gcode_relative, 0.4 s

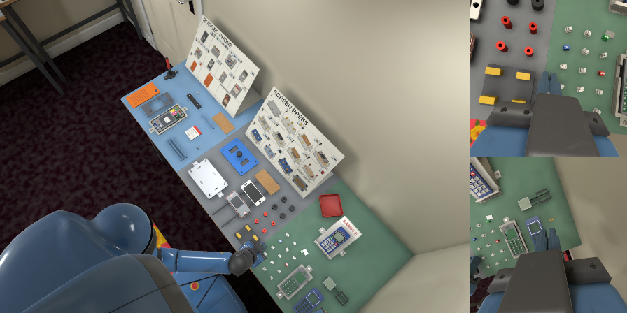R 442 -291 149, 42 -9 -91, -20 -98 0, 6. L 442 41 18, 60 0 -80, 0 -100 0, 4. Base. Camera 233 -38 1407, 25 31 -92, 79 -62 0

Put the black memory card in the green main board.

T1 G91 G1 X0.0 Y0.0 Z0.0 A0.0 B0.0 C0.0 S8.0
T2 G91 G1 X-27.7 Y0.0 Z0.2 A0.0 B0.0 C0.0 S7.2
